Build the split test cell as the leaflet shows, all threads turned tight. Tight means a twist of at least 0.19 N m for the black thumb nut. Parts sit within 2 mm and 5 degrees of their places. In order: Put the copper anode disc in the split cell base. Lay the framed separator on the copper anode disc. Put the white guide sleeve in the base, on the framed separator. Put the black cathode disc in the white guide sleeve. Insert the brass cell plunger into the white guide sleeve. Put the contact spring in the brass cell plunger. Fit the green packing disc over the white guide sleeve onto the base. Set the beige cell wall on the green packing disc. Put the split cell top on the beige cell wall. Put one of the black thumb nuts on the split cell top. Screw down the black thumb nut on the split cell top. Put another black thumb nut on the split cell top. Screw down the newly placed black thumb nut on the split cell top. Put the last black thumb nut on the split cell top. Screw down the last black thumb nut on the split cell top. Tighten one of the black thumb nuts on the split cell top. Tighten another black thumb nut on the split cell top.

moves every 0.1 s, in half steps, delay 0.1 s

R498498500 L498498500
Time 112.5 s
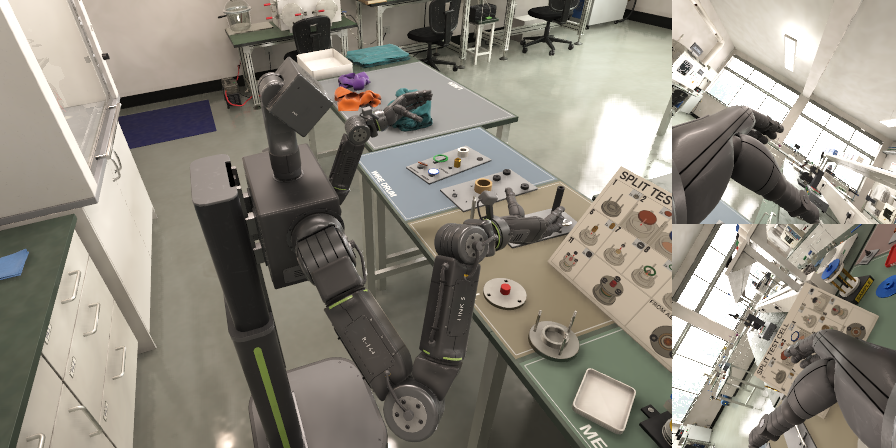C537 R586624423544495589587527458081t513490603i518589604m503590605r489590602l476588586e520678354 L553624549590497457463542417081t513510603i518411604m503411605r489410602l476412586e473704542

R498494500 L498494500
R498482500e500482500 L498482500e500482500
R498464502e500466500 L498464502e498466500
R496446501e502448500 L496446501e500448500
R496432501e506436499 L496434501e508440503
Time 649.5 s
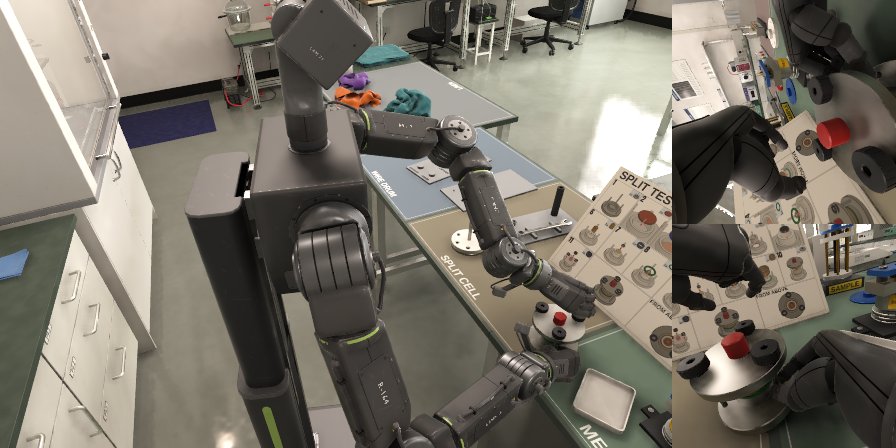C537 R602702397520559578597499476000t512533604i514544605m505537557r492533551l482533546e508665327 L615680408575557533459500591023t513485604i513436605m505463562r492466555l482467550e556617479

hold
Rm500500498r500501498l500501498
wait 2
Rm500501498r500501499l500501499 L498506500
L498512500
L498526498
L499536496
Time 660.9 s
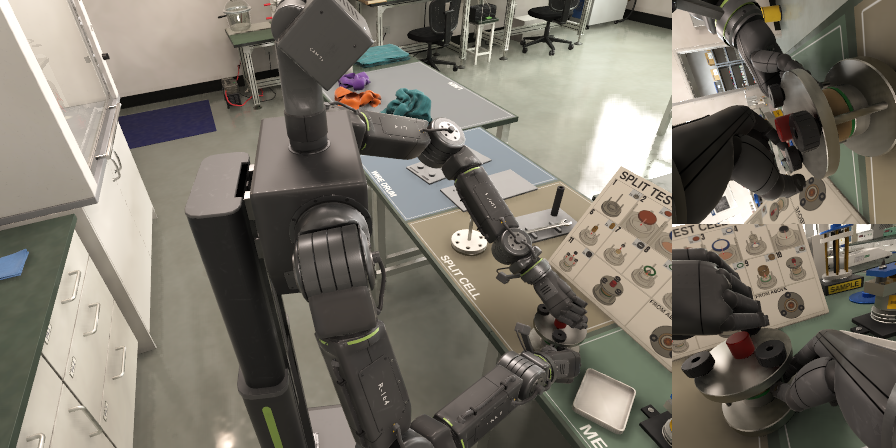C537 R602702397520559578597499476000t514535603i515539604m505538553r491536547l481535542e508665327 L615687407582557491511500599020t513483604i513438605m506463563r492466555l482468550e552621489

L465432517500498500500
L445440526
L428470531500496500500t500501500e486464546
L424502534
L435524528
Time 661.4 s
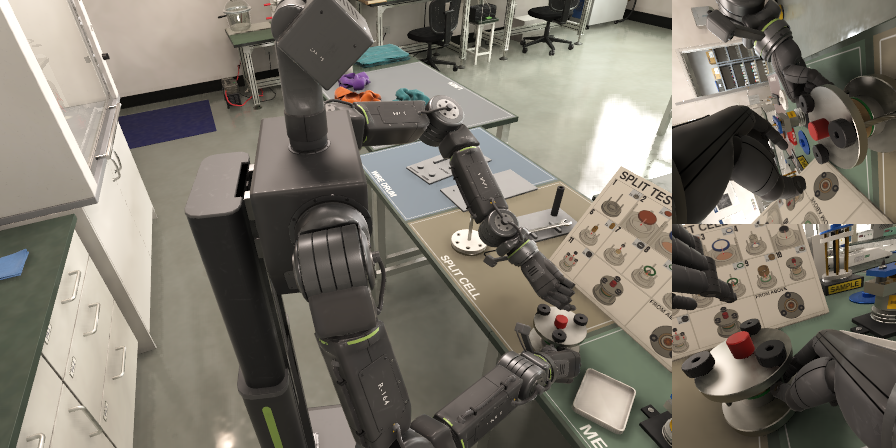C537 R602702397520559578597499476000t514535603i515539604m505538553r491536547l481535542e508665327 L605678411582557492510500600023t512485604i513437605m506463563r492466555l482468550e551611497

L454532519500498500500
L476524510
hold
Rt501522489i503487493
hold
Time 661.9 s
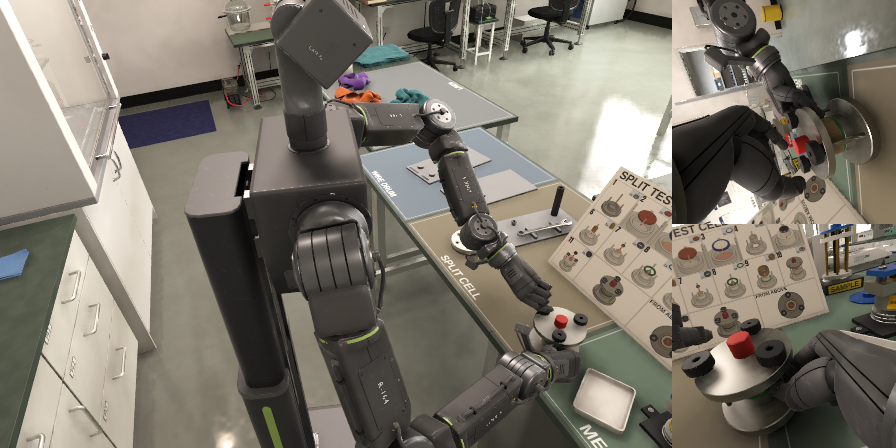C537 R602702397520559578597499476000t514535603i515539604m505538553r491536547l481535542e508665327 L599682414582557493509500600023t512485604i513437605m506463563r492466555l482468550e548615500

hold
L496506501
L496514501
L496526501
L496532501500498502500
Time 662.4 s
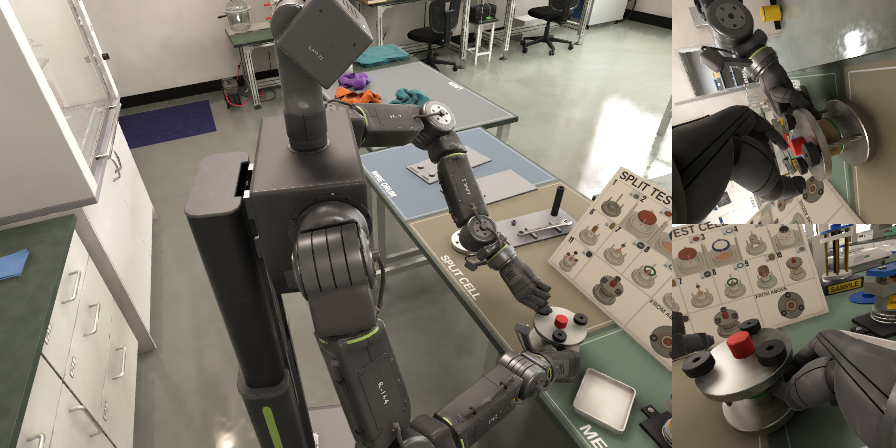C537 R602702397520559578597499476000t514536603i515539604m505538553r491536547l481535542e508665327 L599684414582557493509500600023t512485604i513437605m506463563r492466555l482468550e548617500

L494532499
L496524499
L496514499
L498506500t500497500i500502500
Lt500495500i500505500
